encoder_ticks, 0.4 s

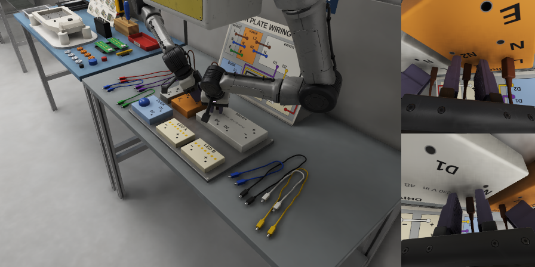R joints 25 14 -116 110 -9 -80 77, 116 50 69, 34 29 -90, -65 76 0, 23. L joints 19 49 -111 123 -26 -61 76, 115 157 70, 37 -30 -88, 63 78 0, 23. Torso joints 605. Base. Camera -529 -685 714, 48 62 -62, 78 -62 -1
2338,2205,729,3298,1948,1136,2929,23,2260,2610,787,3447,1747,1353,2908,23,605,0,0,2048

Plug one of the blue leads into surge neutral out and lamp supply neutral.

2311,2243,716,3383,1916,1067,2935,29,2222,2655,777,3509,1713,1315,2905,29,605,0,0,2048
